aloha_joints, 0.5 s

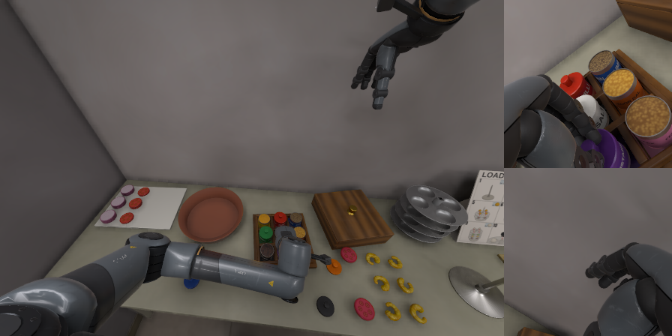R joints 85 70 -40 89 -103 96 -145, 576 -187 579, 0 0 -100, 100 0 0, 96, tips 17 -13 122, 29 106 123, 6 107 125, -18 107 121. L joints 39 21 -84 103 4 -90 101, 436 -69 78, 0 -1 -100, -99 -13 0, 6, tips 17 -34 123, 24 -57 124, 6 -57 124, -13 -42 56. Torso joints 813. Base. Camera 132 12 724, 73 10 -67, 14 -99 0
[0.689, 0.363, -1.462, 1.798, 0.067, -1.574, 1.764, 0.07, 0.017, -0.034, 0.123, 0.024, -0.057, 0.124, 0.006, -0.057, 0.124, -0.013, -0.042, 0.056, 1.479, 1.221, -0.697, 1.553, -1.793, 1.674, -2.532, 1.00, 0.017, -0.013, 0.122, 0.029, 0.106, 0.123, 0.006, 0.107, 0.125, -0.018, 0.107, 0.121, 0.813, 0.000, 0.000, 0.000]

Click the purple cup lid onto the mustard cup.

[0.690, 0.362, -1.462, 1.795, 0.067, -1.573, 1.764, 0.00, 0.020, -0.059, 0.113, 0.023, -0.044, 0.119, 0.006, -0.045, 0.118, -0.013, -0.042, 0.056, 1.477, 1.221, -0.697, 1.554, -1.793, 1.673, -2.532, 1.00, 0.017, -0.013, 0.122, 0.029, 0.106, 0.124, 0.006, 0.107, 0.125, -0.018, 0.107, 0.121, 0.813, 0.000, 0.000, 0.000]
